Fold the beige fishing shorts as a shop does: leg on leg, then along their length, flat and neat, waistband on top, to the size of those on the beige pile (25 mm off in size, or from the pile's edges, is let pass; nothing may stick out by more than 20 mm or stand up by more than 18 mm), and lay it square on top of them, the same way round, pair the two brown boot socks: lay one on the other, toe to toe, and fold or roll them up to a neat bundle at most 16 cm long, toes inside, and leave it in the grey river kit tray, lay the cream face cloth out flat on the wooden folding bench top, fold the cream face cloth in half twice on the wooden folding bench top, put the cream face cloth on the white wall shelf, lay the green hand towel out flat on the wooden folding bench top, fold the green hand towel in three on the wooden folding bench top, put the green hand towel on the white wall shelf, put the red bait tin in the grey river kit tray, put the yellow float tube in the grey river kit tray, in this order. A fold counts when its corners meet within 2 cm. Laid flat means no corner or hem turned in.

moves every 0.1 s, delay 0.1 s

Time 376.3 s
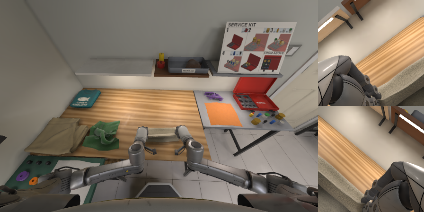C548 R533671339494593536483463591000t517544635i527558637m506555636r489551632e617625255 L477670338500593537500537407000t517458634i527446636m508447635r489448631e395631262 E500548

R500498501t507545473 L500498501t506456475
R500497504501500501500t507545473 L500497504501500500500t506456475
R500497507t507545473e500498507 L500496507t506456475
R500497508501501500500t507545473e499498508 L500497508502500500500t506456475
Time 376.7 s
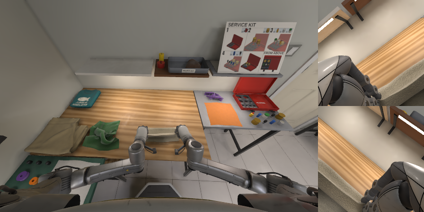C548 R533670340493592537484462591000t517544635i527558637m506555636r489551632e617625255 L477670339500593538500538407000t517458634i527446636m508447635r489448631e395631262 E500548

R499497508502501500500t507545473 L500498508t506456475
R499498508502501500500t507545473 L500498508502500500500t506456475
R500499508502501500500t507545473 L500499508t506456475
R500500508502501500500t507545473 L500500508502500500500t506456475
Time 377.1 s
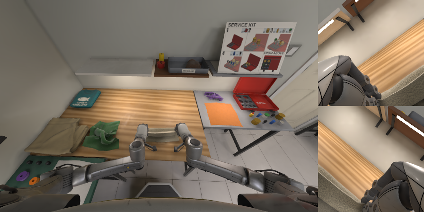C548 R533670344493592540485460590000t517544635i527558637m506555636r489551632e616625257 L477669343500592540500540408000t517458634i527446636m508447635r489448631e396631264 E500548

R500502508502501500500t507545473 L500502508503500500500t506456475
R500504508503501501500t507545473 L500504507503500500500t506456475
R500505505503501501500t507545473 L501505504503500499500t506456475
R500506501503500500500t507545473 L500506501t506456475
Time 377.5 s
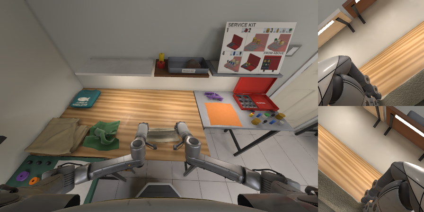C548 R533671348493590543487457589000t517544635i527558637m506555636r489551632e614626257 L477671347500590543500543410000t517458634i527446636m508447635r489448631e397631265 E500548

R500507498503500500500t507545473 L500507498502500500500t506456475e501500500
R500508496t507545473 L499508497503500500500t506456475e500501500
R499507495502500501500t507545473 L499507496t506456475e500501498
R499506495t507545473 L499506496501500500500t506456475
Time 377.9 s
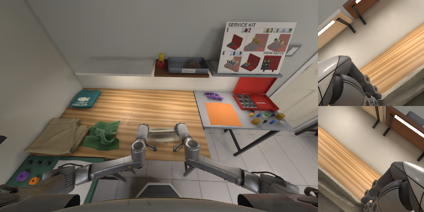C548 R533674348493589546487454588000t517544635i527558637m506555636r489551632e612628255 L477674346500589546500546411000t517458634i527446636m508447635r489448631e397631265 E500548

Rt507545473 L500502497t506456475
Rt507545473 Lt506456475
Rt507545473 Lt506456475
R500500499t507545473 Lt506456475
R500499500t507545473 L499499499t506456475
R500495501499500499500t507545473 L499495501499500500500t506456475
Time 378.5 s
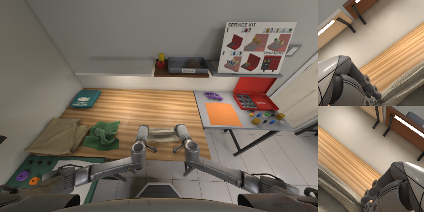C548 R533675347493588546487453587000t517544635i527558637m506555636r489551632e612629254 L477675346500589547500547411000t517458634i527446636m508447635r489448631e397632264 E500548

R500490504498500499500t507545473e503495512 L500490504498500500500t506456475
R499485508496500499500t507545473 L499485507496500500500t506456475
R499481510495500499500t507545473 L499481510495500500500t506456475
R499481511494500499500t507545473 L499481512494500500500t506456475
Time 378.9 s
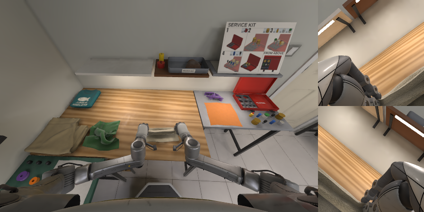C548 R533672349493590543487456589000t517544635i527558637m506555636r489551632e613627258 L477671347500590544500544410000t517458634i527446636m508447635r489448631e397631266 E500548

R499483512494500499500t507545473 L500483513494500500500t506456475
R499484515493500499500t507545473 L500484515494499500500t506456475
R499485517493500499500t507545473 L499485517493499500500t506456475e502490523
R499486519492500499500t507545473 L499486518492500500500t506456475
